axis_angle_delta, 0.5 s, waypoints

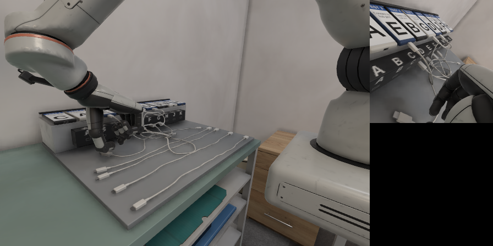R 561 248 44, 1 -11 -99, 24 -96 11, 3, tips 25 49 155, 25 84 157, 9 62 106, -14 57 94, -30 56 85. Base. Camera 123 486 254, 62 -74 -27, -76 -65 5

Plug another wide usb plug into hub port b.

position: 1.4 0.5 -3.2; rotation: -0.22 -0.09 0.97 11.0; gripper: 0.3; thumb: 0.0 -0.1 0.0; index: 0.0 0.0 0.0; middle: 0.0 0.0 0.0; ring: 0.0 0.0 0.0; little: 0.0 0.0 0.0
base: 0.0 0.0 0.0
